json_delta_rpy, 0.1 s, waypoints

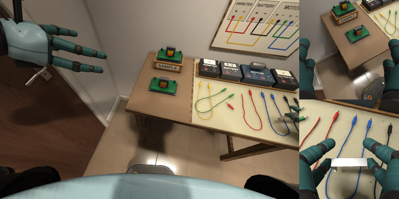R 393 -653 101, 80 9 -60, 11 -99 0, 39, tips 19 -28 131, 19 28 131, -19 35 132, -19 -35 132. L 389 180 381, 64 -52 -57, -66 -75 -4, 112, tips 19 66 131, 19 -66 131, -19 -66 131, -19 66 131. Base. Camera 123 2 556, 56 2 -83, 3 -100 0

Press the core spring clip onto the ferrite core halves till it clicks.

{"right": {"position": {"x": 0.0, "y": 0.0, "z": 1.3}, "rotation": {"roll": 0.0, "pitch": -0.1, "yaw": -0.5}, "grip": 0.36, "thumb": {"thumb_x": 0.0, "thumb_y": 0.0, "thumb_z": 1.0}, "index": {"index_x": 0.0, "index_y": 0.9, "index_z": 0.2}, "middle": {"middle_x": 0.0, "middle_y": -25.1, "middle_z": -5.0}, "ring": {"ring_x": 0.0, "ring_y": 25.2, "ring_z": -4.8}}, "left": {"position": {"x": 0.0, "y": 0.3, "z": 0.0}, "rotation": {"roll": 0.0, "pitch": -0.1, "yaw": 0.0}}, "base": {"forward": -0.2, "left": 0.4, "turn_left": 0.0}}
